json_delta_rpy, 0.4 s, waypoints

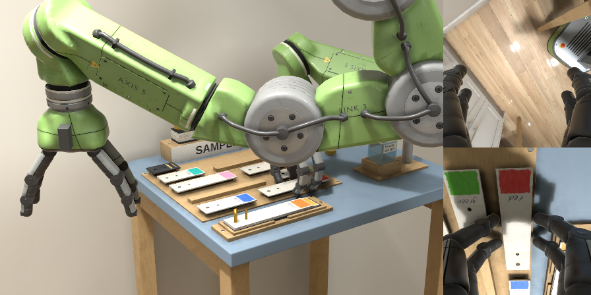R 367 -139 861, 0 0 -100, -91 41 0, 44, tips 18 -30 147, 18 30 147, -18 30 147, -18 -30 147. L 442 350 987, 6 -6 -100, -83 -56 -2, 126, tips 18 74 147, 18 -74 147, -18 -74 147, -18 74 147. Base. Camera -223 914 1368, 56 -76 -34, -81 -58 -3

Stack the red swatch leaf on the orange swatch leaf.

{"right": {"position": {"x": 0.0, "y": -0.1, "z": 0.0}, "grip": 0.29, "thumb": {"thumb_x": 0.0, "thumb_y": 3.8, "thumb_z": -1.0}, "index": {"index_x": 0.0, "index_y": -3.8, "index_z": 0.0}, "middle": {"middle_x": 0.0, "middle_y": -4.8, "middle_z": -1.0}, "ring": {"ring_x": 0.0, "ring_y": 3.8, "ring_z": 0.0}}, "left": {"position": {"x": 0.0, "y": -0.1, "z": -0.1}}, "base": {"forward": -0.2, "left": 0.0, "turn_left": 0.0}}
